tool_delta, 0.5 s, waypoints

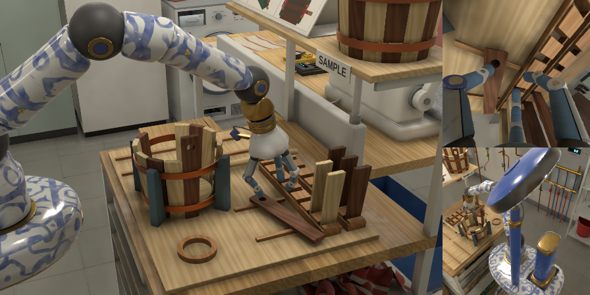R 118 605 1044, 26 96 9, 90 -28 33, 48, tips 0 -50 146, 20 11 147, -20 11 147. Base. Camera 1565, -1 44 90, 100 2 0

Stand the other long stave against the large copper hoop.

R501473511537505465501m500500500 B500500500
